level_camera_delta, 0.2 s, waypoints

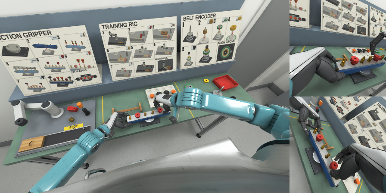R 86 521 290, 0 100 0, -66 0 75, 33, tips 14 23 124, 22 71 125, 4 71 126. L -86 570 248, 76 62 20, 25 0 -97, 17, tips 15 -25 124, 14 -69 125, 6 -45 63. Base. Head -14 54. Camera 615, 0 81 58, 100 0 0

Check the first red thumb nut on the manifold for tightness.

R500508500500500500500t499500500i500500500m500500500 L500500499500500500485t504464486i507536484m500500500 B500500500
